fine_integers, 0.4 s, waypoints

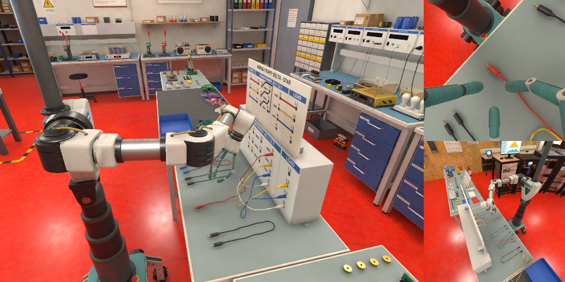R 532 -35 952, -48 -7 -87, 85 20 -49, 34, tips 0 -24 200, 20 12 200, -20 12 199. Base. Camera 285 -882 1619, 24 85 -48, 96 -27 -1
53153,-3493,95210,-17229,-21409,5217,3424,0,-2384,19986,2020,1172,19956,-2032,1155,19948,0,0,0

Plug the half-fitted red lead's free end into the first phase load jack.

52940,-3484,95017,-18066,-20684,5592,3477,0,-2479,20000,2016,1175,19950,-2072,1175,19977,-12,5,0
